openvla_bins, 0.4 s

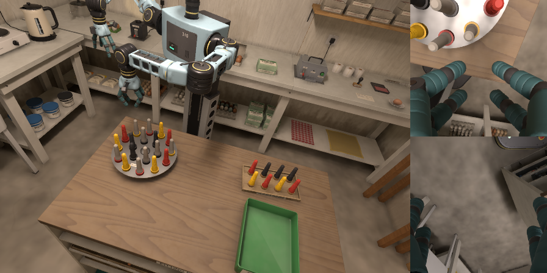R -528 -459 1171, -13 70 70, 76 52 -39, 112, tips 19 -66 131, 19 66 131, -19 66 131, -19 -66 131. L -326 -156 993, -13 71 70, -99 -11 -7, 26, tips 19 21 131, 19 -21 131, -19 -21 131, -19 21 131. Base. Camera 829, 13 -70 -70

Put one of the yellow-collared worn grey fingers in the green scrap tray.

128 128 128 128 128 128 255 128 128 128 128 128 128 128 128 128 128 128 128 131 148 134 131 111 112 61 128 128 128 128 128 128 128 128 128 128 128 128 128 128 128
